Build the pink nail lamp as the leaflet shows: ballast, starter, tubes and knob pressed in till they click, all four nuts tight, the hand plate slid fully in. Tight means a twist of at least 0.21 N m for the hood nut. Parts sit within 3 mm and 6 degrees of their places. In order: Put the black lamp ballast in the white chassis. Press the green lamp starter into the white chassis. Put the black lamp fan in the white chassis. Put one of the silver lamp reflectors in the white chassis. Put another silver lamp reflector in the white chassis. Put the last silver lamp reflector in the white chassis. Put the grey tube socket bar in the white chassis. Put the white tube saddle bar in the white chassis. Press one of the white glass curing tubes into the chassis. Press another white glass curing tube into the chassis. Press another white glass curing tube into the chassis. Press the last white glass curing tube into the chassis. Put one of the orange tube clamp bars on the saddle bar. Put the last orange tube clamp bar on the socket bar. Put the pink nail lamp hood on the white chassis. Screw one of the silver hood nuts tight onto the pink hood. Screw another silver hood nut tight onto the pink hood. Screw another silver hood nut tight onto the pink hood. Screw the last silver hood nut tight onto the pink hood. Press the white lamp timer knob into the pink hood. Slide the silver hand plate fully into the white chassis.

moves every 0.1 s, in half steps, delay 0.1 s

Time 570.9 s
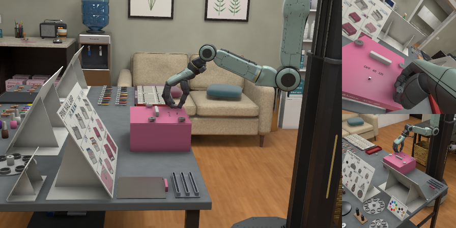C516 R506611677500600500401500515016t518539647i528570648m506578650r484572645e619574665

hold
R499504512500502500500t505524491i499493497
hold
Rt504518494i499495498m500491497
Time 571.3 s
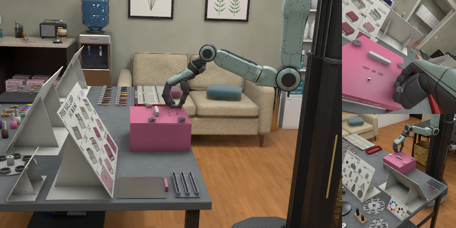C516 R506611678499600500401499516016t519539647i528571648m506578650r484572645e619574665

Rt501506498i499498499m500497499
Rt499500500i500499500m500501500
Rt499499500i499500500r500501500
Ri500499500r500502500
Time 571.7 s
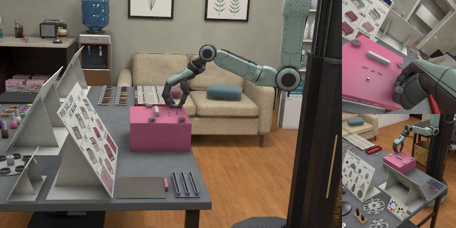C516 R506611678499600500401499516020t521537648i528573649m506578650r484572645e619574665

Rt497500500i500500499m500502500
Rt497498499i500501499m500504500r500504500
Ri500502499m500503500
Rt496498500
Rt497498500
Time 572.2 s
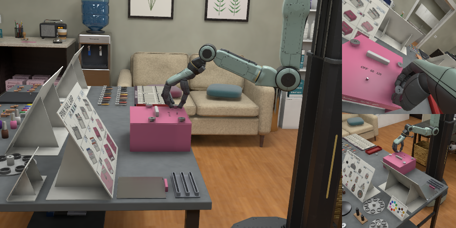C516 R506611679499600500401499517024t520535647i528575648m506581649r484576645e619574665

R502504502500496498500t497499500
R502504502500478498500t499498501i499505501m499501500r500503500
R502504502500458500500t501502500i499503501m499499500r500500501
R502504502500448500500t502507500i499499501m500498500r500504500
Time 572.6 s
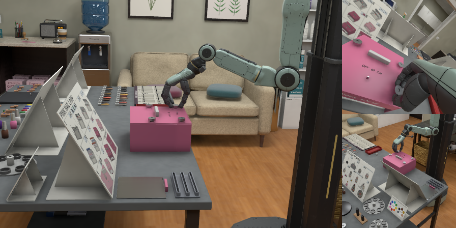C516 R506611679500600500400500510027t518533647i528577648m506582649r484577645e618574665

R500506502500444500500t501512497i499494499m500496499r500498500
R500506502500440500500t501520494i500489497m500494498
R498506502500442500500t501525491i500487496m500494498
R496504504500464500500
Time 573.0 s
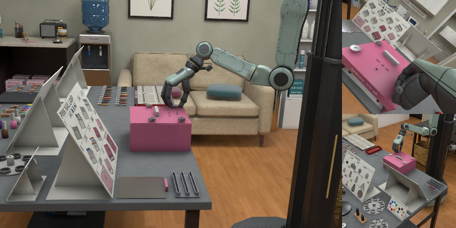C516 R507611679500600500405500468021t522537647i527576649m505578649r484577646e613574666

Rt498524492i499489497m501493498r500498500
R494504501500512500500
R494504501500528500500t496523492
R494504503500534500500
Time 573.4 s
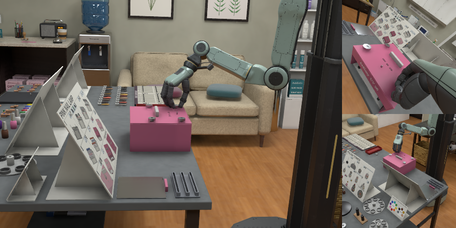C516 R507611679500600500410500457018t524539647i527574648m505578649r484575646e610574667

R494504503500534500500
R493504505502534500500
R493504505502536500500t500525491i499490497m500489497
R495504508500536502500t499525491r500498500
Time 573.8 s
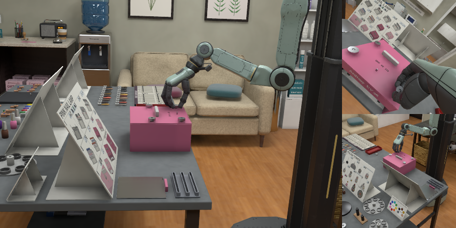C516 R507611678500600500402500481016t522540647i527572648m506579649r484575646e615574665

R495504510500536502500
R495504512502536500500
R495504512502532500500
R497504512502520500500t502524491m501488496
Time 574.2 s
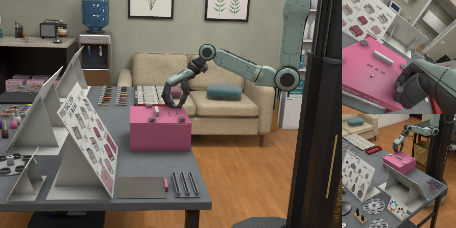C516 R506611677500600500400500508014t520540647i527569648m505579649r484573645e619574665

hold
R499504512500504500500
hold
Rt503519494i500496499m500490497
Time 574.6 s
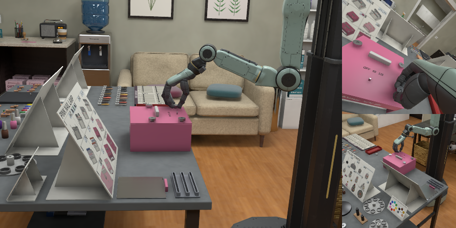C516 R506611677499600500401499516014t518540647i527569648m506579649r484573645e619574665

Rt501506498i500499499m500497499
Rt500499500i500501500m500501500
Rr500501500
Rt499499500i499501500m500501500r500502500
Ri499502500m500501500
Rt499497500i499504500m500503500r500504500
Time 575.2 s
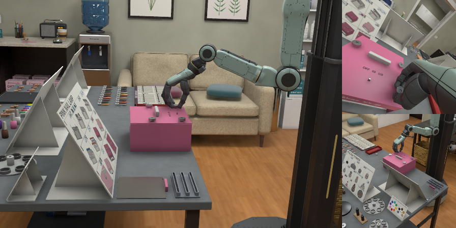C516 R506611678499600500401499516018t519538647i528570648m506581649r484574645e619574665

Rt499497500m500503500
Rm500501500
R501506508
R501506508502498498500t497499500
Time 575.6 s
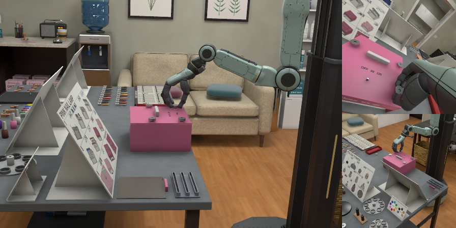C516 R506611679499600500401499517024t520535647i527575648m506583649r484577646e619574665

R501506508502480498500
R501506506500460500500i500498499
R501506506500452500500t496500500i500497499
R502506504500448500500m500500501
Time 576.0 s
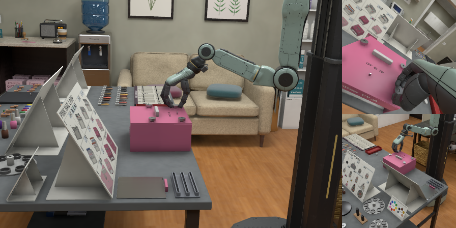C516 R506611679500600500400500496025t521535647i527576648m506582649r484577646e618574665

R500506504500444500500t498496502i500505502m499501501r500504500
R500508504500442500500t500502500i500502501m499500500r500501500
R500508504500438498500t501512497i500496499m500498499r500499500
R500508502500438498500t500522493i500489497m500494498
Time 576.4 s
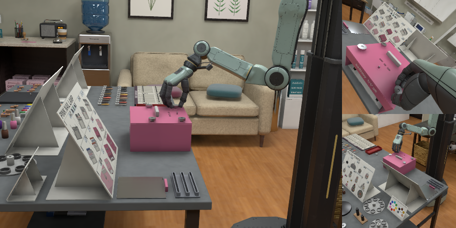C516 R506611680500600501411500455027t522534648i527579649m505582650r484579646e610574667

R500508502500460500500t501526491i499487496m500493497
R498506502500490500500t500525492i499488497m500494499
R496506502500514500500i499487496m500496499r500498500
R496506500500530500500
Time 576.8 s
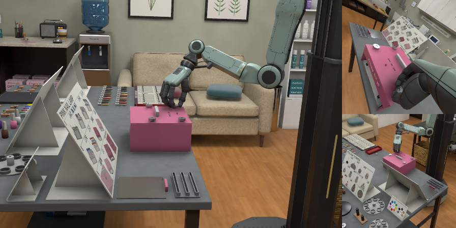C516 R507611680500600500422500438018t523539647i527576649m505577648r484577645e604574670

R496506500500536500500i500487496
R494506499500538500500m501495498
R494506501502538500500
R494506501502538502500
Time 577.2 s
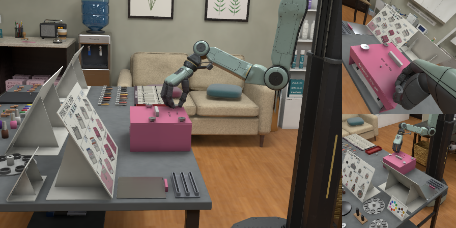C516 R507611679501600500408501461019t518538647i528574648m505579648r484576645e610574667

R494506499500540502500t507524491m500493498
R494506501500540502500
R492506501500538502500t511525492i498490497
R492506501500540502500t513525492
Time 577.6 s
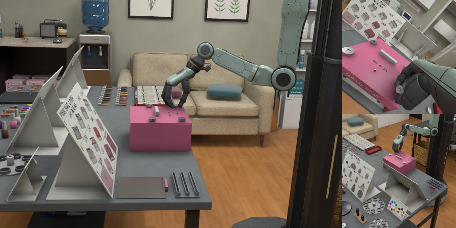C516 R507611679500600500401500488018t513538647i529573648m505579649r484576645e616574665

R492506503502540502500t516525491
R492506503502536500500
R494506503500524500500t518526491
hold
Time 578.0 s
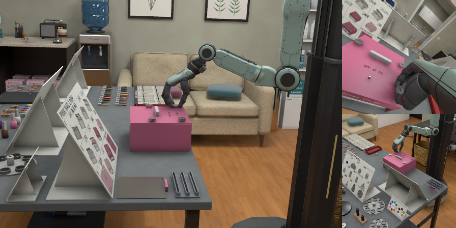C516 R506611678501600500401501514018t512538647i528572648m505579649r484576645e618574665

Rt518526491
Rt506524492i499489497m500489497r500498500
Rt497510497i499493498m500493498
R503504506500502500500t495495502i500499500m500499500r500499500
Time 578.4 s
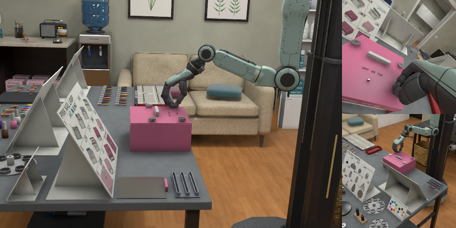C516 R505611678500600500401500516000t533554643i527568647m504575648r484575645e619574665

Rt495489503i500503500m501503500r500502500
Ri501504500m501503500r500503500
Rt496491502m500503500r500503500
Rt497495501i500503501m500503501r500502500
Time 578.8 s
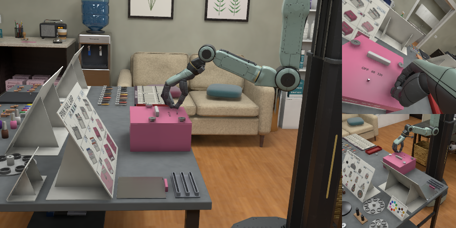C516 R506611678500600500401500517010t531545645i528570647m505578648r484576645e619574665

Rt497495501i500504501m500504501r500503500
Rt497495501i499505501m500504501
R499504506t497496501m500504501
R499504508t497497501
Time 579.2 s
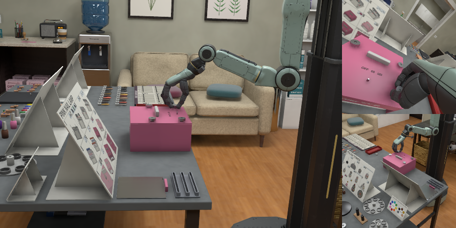C516 R506611678499600500401499517018t529540646i528574648m505581648r484579645e619574665

R501504508500496498500t497499500m499503500
R501506506500480498500
R502506504500462500500
R502506502500452500500t490493502i500506502m501502502r500502500
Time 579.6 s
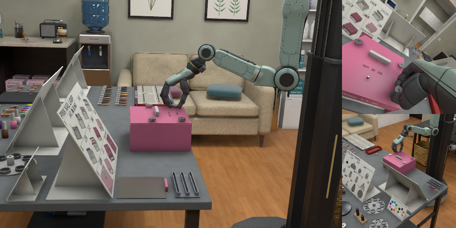C516 R506611679500600500400500506024t528537647i527576648m504584648r484580645e618574665

R500506502502448498500t491494502m501498502
R500506502502444498500m501497501
R500508502500440498500t496502500i500499500m500500499r500498500
R500508502498438498500t499513497i500493499m500499499r500497500
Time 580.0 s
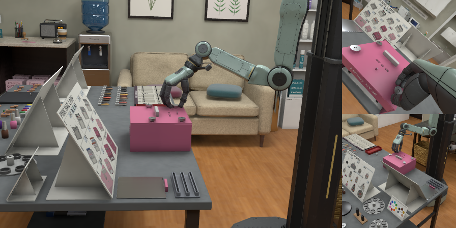C516 R506610679499600501406500466030t522532649i527581650m505582650r484581646e613574666

R500508502500440498500t500523493i500487496m500496498
R498508504500460500500t500528490i500486495m500494498
R494506503500488500500t499525491
R494506501500514500500t498525491i500487496m500496499r500498500
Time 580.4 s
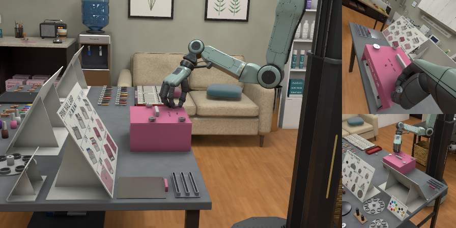C516 R507611679500600500423500436019t525538647i527575648m505578648r484578645e603574670

R494506499500530502500t497524492
R494506499500536502500t498524492
R492506499500538500500
R492506499500538502500
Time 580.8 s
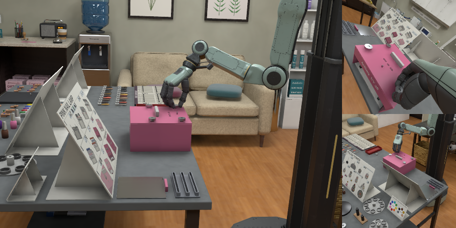C516 R507611679501600500411501454018t521538647i528574648m505578648r484577645e608574668

R492506499502538502500t504525491
R492506499502538502500
R492506499500538502500t508525491i499490497m500496499
R490506501500538502500
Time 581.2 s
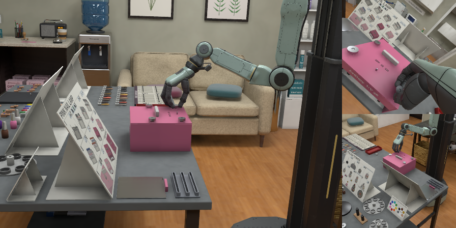C516 R507611679501600500402501481018t516538647i528572648m505580648r484577645e614574666

R490506501500540502500t511525491i499491497m500494498
R490506501500540504500
R490506501502536504500t514526491
R490506501502522502500
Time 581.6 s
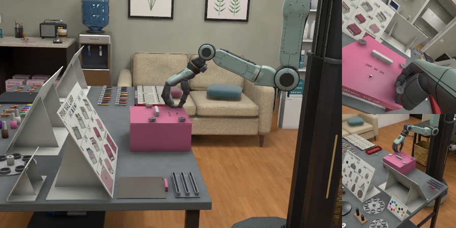C516 R506611678501600500400501510018t513538647i528571648m505580648r484577645e618574665

R492506503500510502500t517527491i498493498
Rt505523492i499491498m501490497r500497500
Rt493515494i499492497m501494499
Rt492513495i500492497m501495499r500496500
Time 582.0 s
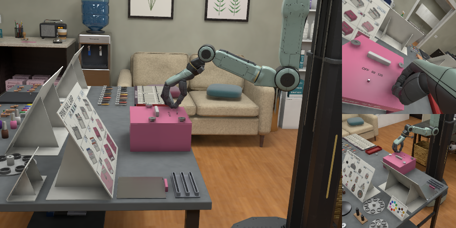C516 R505611678500600500401500517000t531553644i527566647m505576647r484575646e619574665

Rt495513495i500492497m501495499
Rt494505498i500497499m501497500r500501500
Rt491490503i500507502m500501501r500506500
Rt489479505i500513503m500505502r500509500
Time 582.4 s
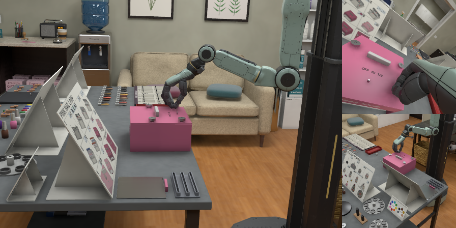C516 R505611678499600500401499517000t531552644i527567647m505576648r484573645e619574665

Rt488478505i500514503
Rt487480502i500513502m500505501
Rt488486501i500509501
Rt492489500i500506500m500501500
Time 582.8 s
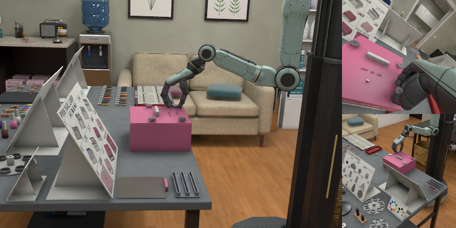C516 R505610678499600500401499517031t520531648i527581650m505582650r484581646e619574665

Rm500499500
R504508504t497495500i500502500m500499500
R505508509500496498500t502505500i500498500
R503508506500478498500t504516498i500492499m500497499
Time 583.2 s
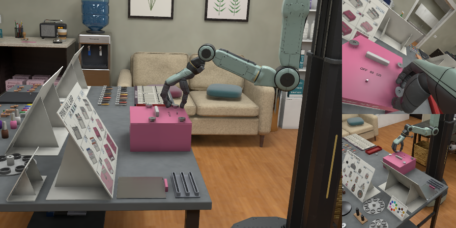C516 R505610679500600500401500517038t516526648i527585650m505581650r484582646e618574665

R502508504502460500500t505525495i500486497m500495498
R502508502500452500500t504523494i500486497m500494498r500496500
R498508502500448500500t502515496i500495499m500498500
R494506501500444500500t500507499i500498500r500495500
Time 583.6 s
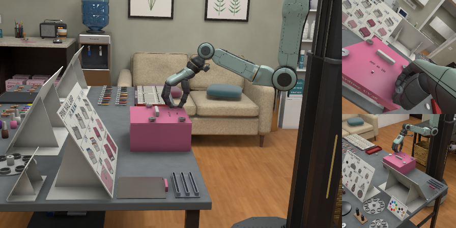C516 R507611679500600500401500487020t521537647i528576648m505577648r484579646e616574665

R494506501500442500500t498506499
R494506503500438500500t498517495i499493498m501495498
R496506504500440500500t497525491i499490497m500494498
R494506503500462500500m500495498
